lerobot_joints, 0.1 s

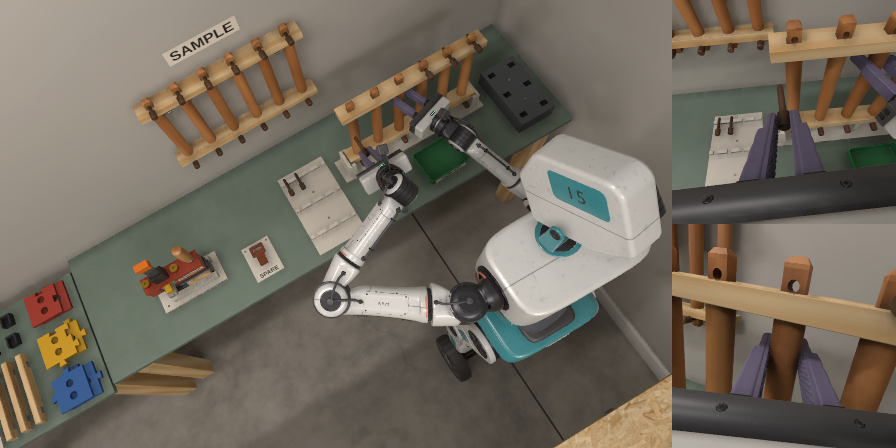R joints 32 -12 -26 86 -17 -31 19, 703 52 293, 94 33 1, 33 -94 0, 31. L joints 94 61 -72 128 60 -83 68, 534 231 347, 77 -4 -64, 1 -100 7, 16. Torso joints 386. Base. Camera -54 480 1631, 33 -6 -94, -48 -87 -12
{"right_j1.pos": 31.5, "right_j2.pos": -12.2, "right_j3.pos": -25.6, "right_j4.pos": 85.8, "right_j5.pos": -17.4, "right_j6.pos": -30.5, "right_j7.pos": 18.6, "right_grip.pos": 24, "left_j1.pos": 93.7, "left_j2.pos": 61.1, "left_j3.pos": -71.8, "left_j4.pos": 127.9, "left_j5.pos": 59.8, "left_j6.pos": -82.8, "left_j7.pos": 68.2, "left_grip.pos": 13, "t1.pos": 386.1, "forward.pos": 0.0, "left.pos": 0.0, "turn_left.pos": 0.0}

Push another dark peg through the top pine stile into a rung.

{"right_j1.pos": 31.5, "right_j2.pos": -12.1, "right_j3.pos": -25.6, "right_j4.pos": 85.8, "right_j5.pos": -17.3, "right_j6.pos": -30.5, "right_j7.pos": 18.6, "right_grip.pos": 0, "left_j1.pos": 96.7, "left_j2.pos": 51.4, "left_j3.pos": -71.1, "left_j4.pos": 125.5, "left_j5.pos": 60.4, "left_j6.pos": -88.4, "left_j7.pos": 73.8, "left_grip.pos": 0, "t1.pos": 387.2, "forward.pos": 0.0, "left.pos": 0.0, "turn_left.pos": 0.0}
